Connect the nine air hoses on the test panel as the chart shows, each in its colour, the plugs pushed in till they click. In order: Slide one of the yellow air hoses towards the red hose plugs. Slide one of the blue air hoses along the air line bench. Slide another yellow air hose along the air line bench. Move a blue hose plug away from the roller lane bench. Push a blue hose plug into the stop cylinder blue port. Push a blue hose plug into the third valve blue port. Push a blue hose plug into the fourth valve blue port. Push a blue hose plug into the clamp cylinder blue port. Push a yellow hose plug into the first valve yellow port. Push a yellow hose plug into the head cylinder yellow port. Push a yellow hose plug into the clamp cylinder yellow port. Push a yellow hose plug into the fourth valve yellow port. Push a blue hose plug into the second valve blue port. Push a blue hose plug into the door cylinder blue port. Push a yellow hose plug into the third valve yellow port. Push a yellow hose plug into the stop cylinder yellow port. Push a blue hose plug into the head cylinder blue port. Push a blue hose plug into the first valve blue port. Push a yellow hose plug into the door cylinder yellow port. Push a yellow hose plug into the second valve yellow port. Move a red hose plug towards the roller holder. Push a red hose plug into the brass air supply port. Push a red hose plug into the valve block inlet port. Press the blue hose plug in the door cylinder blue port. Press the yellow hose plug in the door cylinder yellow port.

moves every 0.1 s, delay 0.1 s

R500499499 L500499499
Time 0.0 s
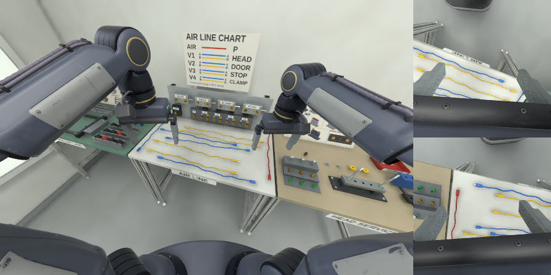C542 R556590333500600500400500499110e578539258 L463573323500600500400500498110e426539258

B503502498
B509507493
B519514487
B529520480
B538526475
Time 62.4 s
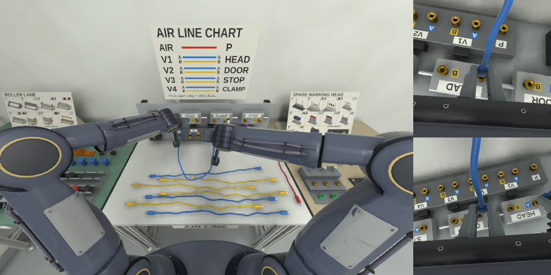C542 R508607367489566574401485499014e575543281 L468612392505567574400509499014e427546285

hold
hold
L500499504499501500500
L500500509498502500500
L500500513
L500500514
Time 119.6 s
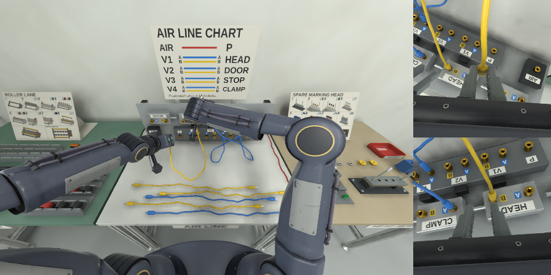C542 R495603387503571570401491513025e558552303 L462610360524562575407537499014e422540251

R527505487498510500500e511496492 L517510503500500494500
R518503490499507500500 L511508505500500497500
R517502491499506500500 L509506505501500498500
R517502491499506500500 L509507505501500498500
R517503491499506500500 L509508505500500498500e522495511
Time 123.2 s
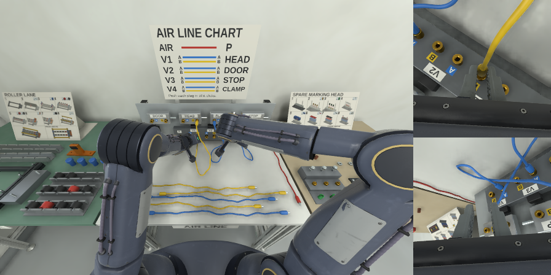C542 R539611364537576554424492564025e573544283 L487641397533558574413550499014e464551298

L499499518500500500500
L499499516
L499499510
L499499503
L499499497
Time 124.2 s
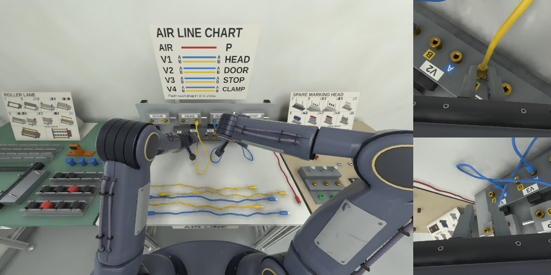C542 R539611364537576554424492564025e573544282 L486641399533558574413550500014e462552299

L499498508
L499498509
hold
R500500501 L499499506
L499499504502499500511
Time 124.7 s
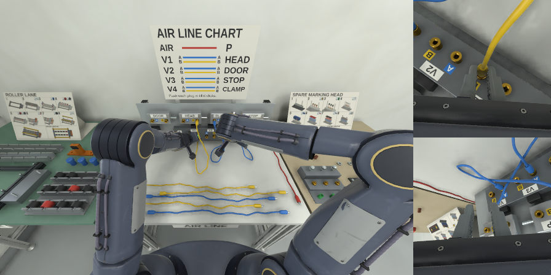C542 R539611365537576554424492564025e573544284 L487641401534559573413550500014e458552302

hold
L499499504501499500500
hold
hold
hold
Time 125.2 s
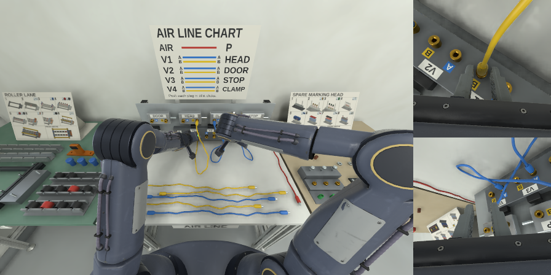C542 R539611365537576554424492564025e573544283 L486641401533559574413550499025e459552301

R500499497500501500500 L500497497
R502500494500503500500 L497493492
R504502490499507500500 L493488485
R508505483499512501500 L488479473e487481474
R511507477498516501500 L485472464
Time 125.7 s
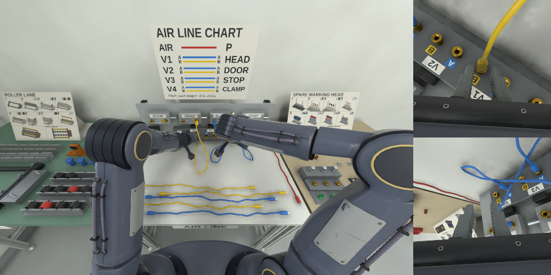C542 R540612362541576550428493569025e572544282 L484638397533558574413550499025e458550298

R513508473498519500500 L483469460500498500500
R512508474497520500500 L482471462499496501500
R512509474497520501500 L483474464497494501500
R513509473497520501500 L483475467496491502500e449493465
R513509472498520500500 L483478471495487503500e459497470
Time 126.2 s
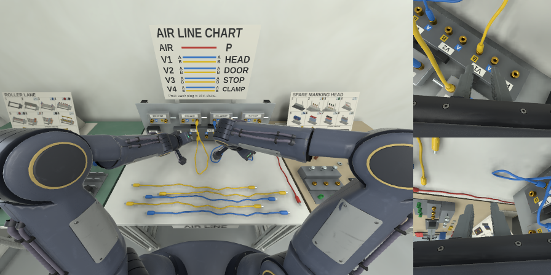C542 R547617349553579531455495589025e571543283 L476623379528560575413549493025e443540278

R512509472498520500500 L483480473494483503500
R512509473498520501500 L484485474493482503500
R512510473497519501500 L483487476493482503500
R510516477497516501500 L479491478492482503500
R507525482498513500500 L476495479492482504500
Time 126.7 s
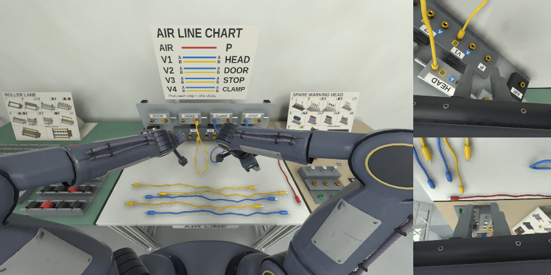C542 R553622336559580508489499599025e571543283 L467615366503569572418543463025e430538264

R504537489499508500500 L473498481493481504500
R502545494500504500500e496511526 L471502482493481504500
R501542497e497512525 L469504483493481503500
R500532498 L468504482493481503500
R500516499 L468504482493481503500
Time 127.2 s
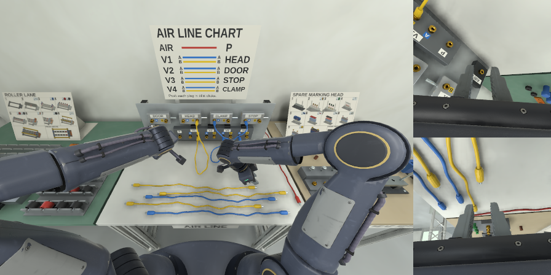C542 R555641332560580501499500600025e569547292 L452615356477577559433531433025e429538260

R500505499 L469504482493482504500
L468505482493482504500
L469505482493482503500
L469504482493482503500
L470504482493482504500
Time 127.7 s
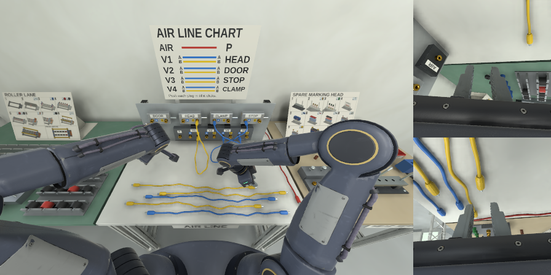C542 R555644332560580501499500600025e569548294 L436618347456581538457519412025e429538261

L470504481493482504500
L470505481493482503500
L471505481494482503500
L473507483494483503500
L478516485495486503500
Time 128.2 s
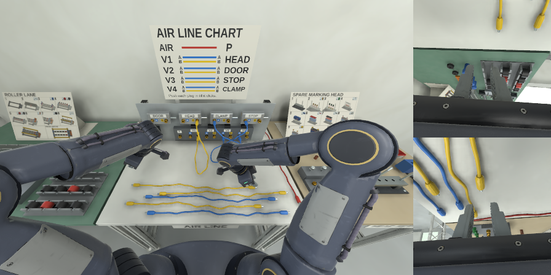C542 R555644332560580501499500600025e569548294 L421620338443582512487506401025e430538264

L484526489496490502500
L490538493497494502500
L496545496499497501500
L499542498
L501530499
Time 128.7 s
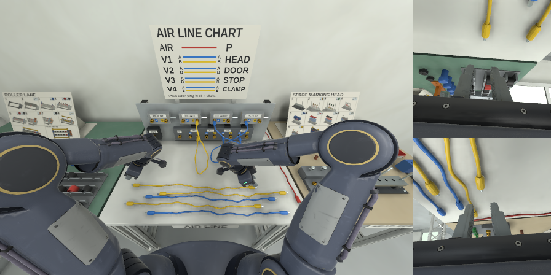C542 R555644332560580501499500600025e569548294 L415636334440580500500500400025e435540275

L501516499
hold
L500500499
hold
R500501499 L500501499
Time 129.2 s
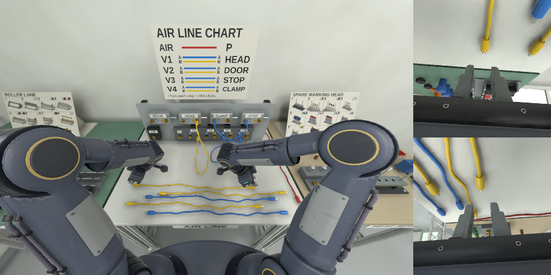C542 R555644332560580501499500600025e569548294 L415644334440580500500500400025e437541280

R499508499500500496500 L501507499500500504500
R499516499500500492500 L502515498500501508500
R499523499500500489500 L502522498500501511500
R500524499500500488500 L501524498500501512500
R500520499500499490500 L500520498500501510500
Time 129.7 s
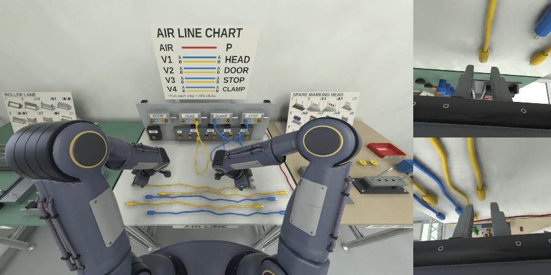C542 R554651331568573501499500600025e563552302 L415651334431573500499500400025e443544287

R501513499500499494500 L500513499501501506500
R500506499501500497500 L500506499501500503500
R500501499 L500502499
hold
R500499499500500500475 L500499499500500500475
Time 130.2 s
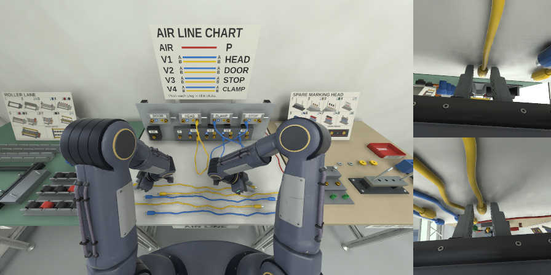C542 R554656331575567501499500600025e556557309 L415656334426567501499500400025e451548296

R500500499
hold
hold
L500499499
hold
hold
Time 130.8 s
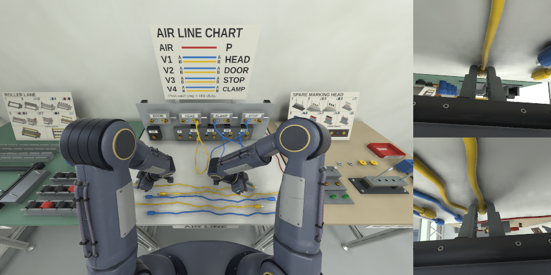C542 R554656331575567501499500600014e556557309 L415656334426567501498500400014e451548296

hold
hold
hold
L501499499
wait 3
R499491500500497501500 L501491500500503500500
R498481500500494501500 L502481500500506499500
R494468501501489501500 L505468500501511499500
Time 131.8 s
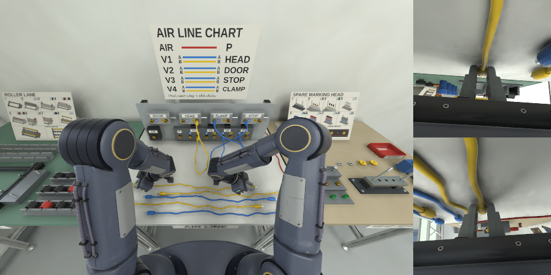C542 R554655331574567502497500600014e557556308 L415655334426567502497500400014e451547295

R491459502501485501500e512479471 L508460501501515499500
R486455504502482501500e513480468 L512456501501518500500
R483457504502481501500 L514456502501519500500
R480459505501481501500 L516458502501519500500
R479459506501480501500 L516459502501520499500
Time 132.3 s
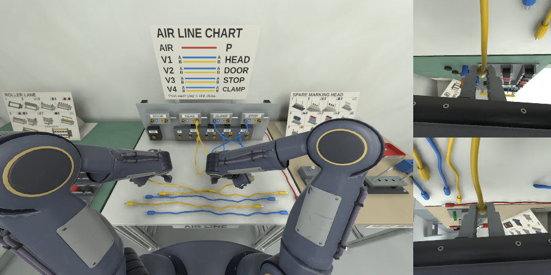C542 R549636333569568523471497596014e562546293 L420636335430568523471502404014e439539273

R480461507502480501500 L516461505501520499500
R480464508502480501500 L516463508501520499500
R480469511502480502500 L517468515501520500500
R480474513502479502500 L517472521501520500500
R480480516502480502500 L516477528501520499500
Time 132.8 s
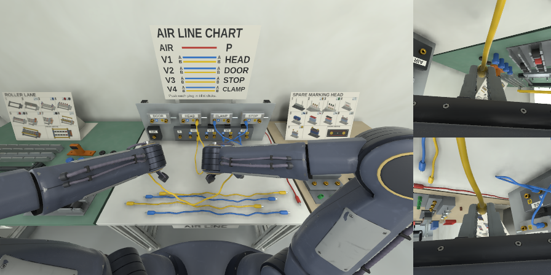C542 R538617338555569548439494579014e568541279 L429616339444568547439504421014e425539254

R480485519502480501500 L516481534501520499500
R480490522501480501500 L515486539501520499500
R481494524501479502500 L515490544502520499500
R480495525502479502500 L515491547502521499500
R480496524502479502500 L515492547502521499500
